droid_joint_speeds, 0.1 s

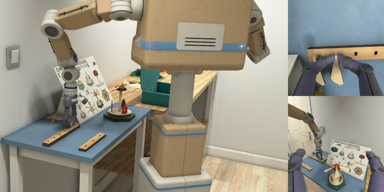R joints 31 38 -14 104 -65 26 139, 400 -111 1252, 12 99 -7, 99 -12 -2, 126, tips 0 -74 146, 0 74 147. L joints 63 57 -119 90 -37 -14 83, 268 426 835, 0 0 -100, -80 60 0, 1, tips 0 9 145, 0 -8 146. Torso joints 680. Base. Camera -1459 659 1467, 91 -31 -27, -30 -95 7

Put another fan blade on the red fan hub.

[0.00, 0.00, 0.00, 0.00, 0.00, 0.00, 0.00, 0.00, 0.000, 0.000, 0.000, 0.000, 0.000, 0.000, 0.11, 0.10, 0.03, 0.20, -0.13, -0.06, 0.05, 1.00, 0.000, 0.000, 0.000, 0.000, 0.000, 0.000, 0.000, 0.000, 0.000, 0.00]
